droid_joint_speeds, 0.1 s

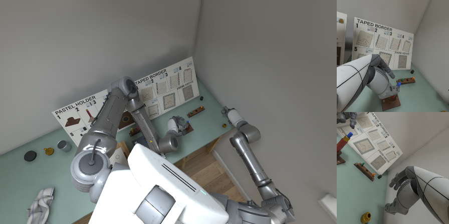R joints 13 39 -32 105 30 -32 -5, 651 -225 123, 46 9 -88, 64 66 40, 48, tips 13 16 134, 26 79 136, 6 80 135, -11 44 71. L joints 75 26 -129 120 0 -96 -153, 529 15 147, 54 -54 -64, -70 -71 1, 13, tips 15 -30 134, 17 -72 136, 7 -46 75, -11 -44 69. Torso joints 822. Base. Camera 57 -23 1139, 46 13 -88, 28 -96 0

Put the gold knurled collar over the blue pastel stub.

[0.18, 0.00, -0.03, -0.10, 0.18, -0.60, 0.33, 0.62, -0.005, 0.051, -0.010, -0.010, -0.056, -0.010, 0.000, -0.068, -0.010, 0.000, 0.000, 0.000, -0.18, -0.01, -0.31, 0.22, -0.37, -0.32, 0.09, 0.88, 0.000, 0.000, 0.000, 0.000, 0.000, 0.000, 0.000, -0.006, 0.011, 0.000, 0.000, 0.000, -0.001, 0.000, 0.000, 0.00]
